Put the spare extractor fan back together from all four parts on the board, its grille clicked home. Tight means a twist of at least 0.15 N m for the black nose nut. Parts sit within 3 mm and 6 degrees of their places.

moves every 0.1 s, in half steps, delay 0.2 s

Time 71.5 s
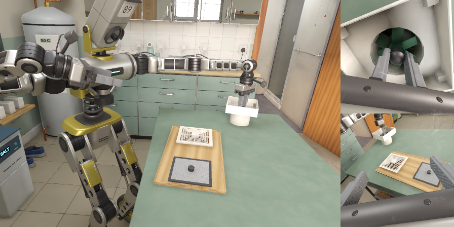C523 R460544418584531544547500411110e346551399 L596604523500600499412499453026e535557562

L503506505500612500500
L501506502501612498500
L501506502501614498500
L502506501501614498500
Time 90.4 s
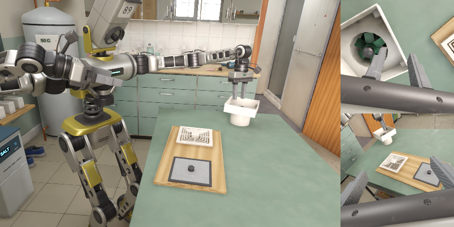C523 R460544418584531544547500411110e346551399 L582586504505599486409498459039e534552564

L436496413485506494500
L437498411487506494500
L435502410486506496500
L435506410485506496500
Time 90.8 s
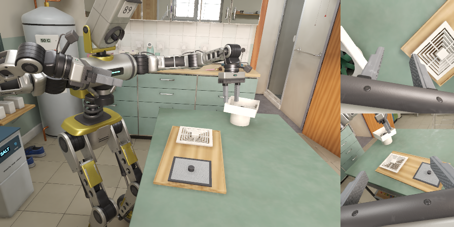C523 R460544418584531544547500412110e346551399 L568584485508597475407498463046e536554561

L436508413485506496500e507504467
L438512413485504494500e506502460
L439514411487504494500
L439518411486506496500
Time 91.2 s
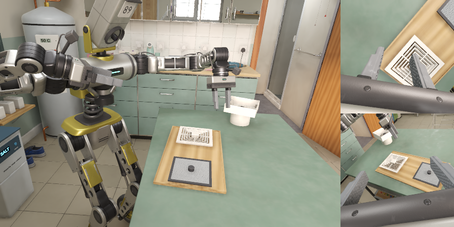C523 R460544418584531544546500411110e346551399 L554586466510593465406498467046e537555553

L439518411485506496500
L440522414485506494500
L442526412485506494500
L442530412487506494500
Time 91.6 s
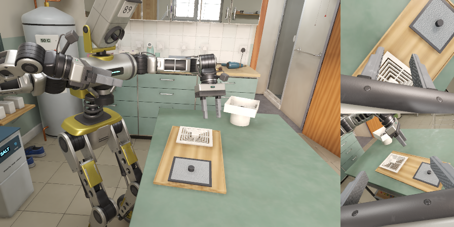C523 R460544418584531544547500411110e346551399 L538590445512588454404498471046e538558540

L444536413487506494500
L450542416485504494500
L458552425485504496500e485526446
L468554434486504496500e485528457
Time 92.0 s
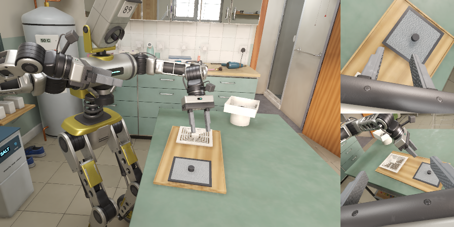C523 R460544418584531544547500411110e346551399 L528597428513583446403499475046e535563526

L480550451491504496500
L491540471493504496500
L499524487
hold
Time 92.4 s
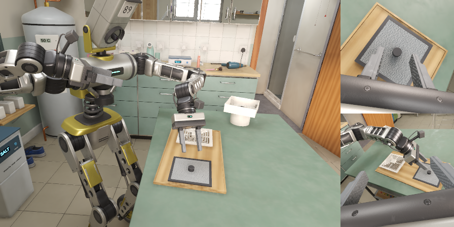C523 R460544418584531544547500411110e346551399 L522608415514578439402500478046e532569518

hold
L500498500
L501502498
L502514494
L504530493499500502500
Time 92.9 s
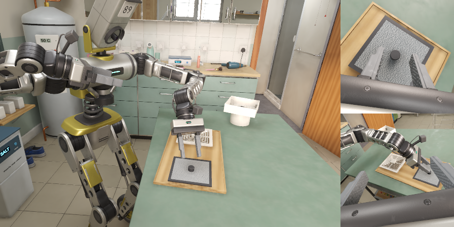C523 R460544418584531544547500411110e346551399 L521609414514577438402501479046e532569518

L504534491
L503530490
L502524492
L502520494
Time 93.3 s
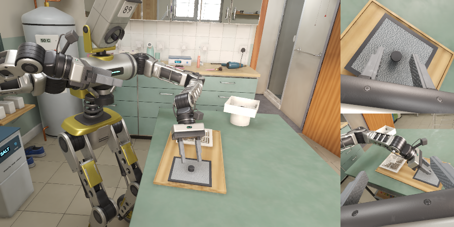C523 R460544418584531544547500411110e346551399 L522615412513577438402500479046e531573517

L501512498
hold
L500500500
hold
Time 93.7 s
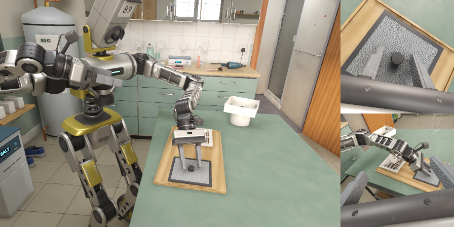C523 R460544418584531544547500411110e346551399 L522619411513577438402500479046e530574516

L500500500500500500460
L500498500500500500460
L500498500500500500469
hold
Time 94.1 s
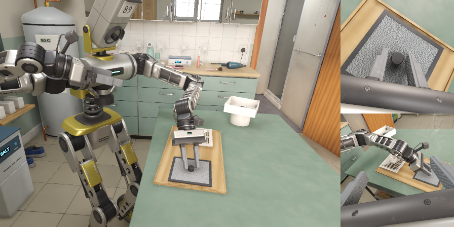C523 R460544418584531544547500411110e346551399 L522619411513577438402500479021e530574516

L500498500
L501482502500498500500
L506464508500492500500
L520446528500484500500
L534436550500476500500
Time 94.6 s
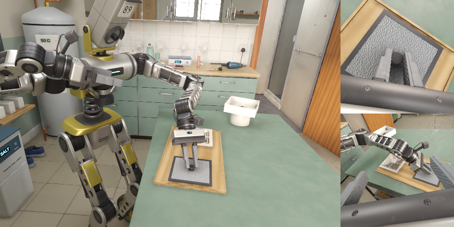C523 R460544418584531544547500411110e346551399 L523616412514577438403500477020e531572516

L546438568500472500500
L551448580500472500500
L554456585500472500500
L556462587500470500500e513474568
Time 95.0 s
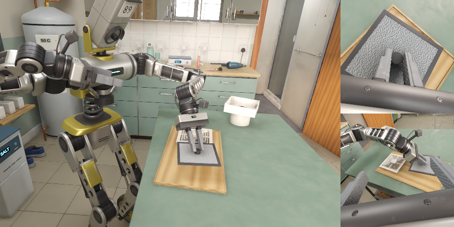C523 R460544418584531544547500412110e346551399 L530603423525577441408500460020e535567527

L558466588502470501500
L557470589502470501500
L559474592500470500500
L558476594500470500500
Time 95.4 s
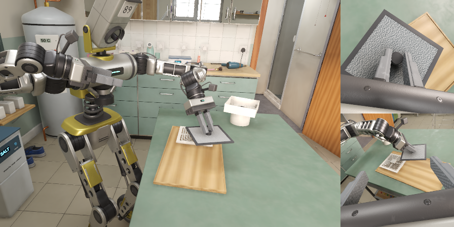C523 R460544418584531544547500412110e346551399 L543595442537577448419500441020e537562543

L558478594500470500500
L559480592500472500500
L558484594502472501500e486486571
L560486594502470501500e483484564
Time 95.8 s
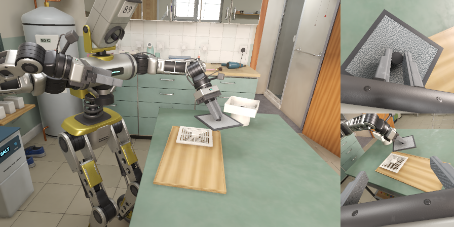C523 R460544418584531544547500412110e346551399 L555590463548577457434499425020e536560559

L558486594500470500500
L558488594501470498500
L557492596501470498500
L557494596500470500500
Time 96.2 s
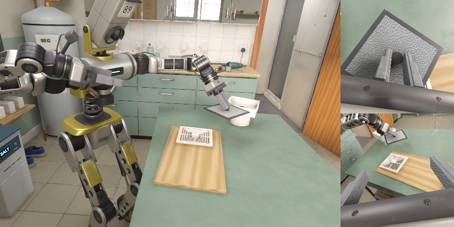C523 R460544418584531544547500412110e346551399 L569586486557577471454500411020e532558572

L557496596500470500500
L557500596502470501500
L554506593502472501500
L548510585500474500500
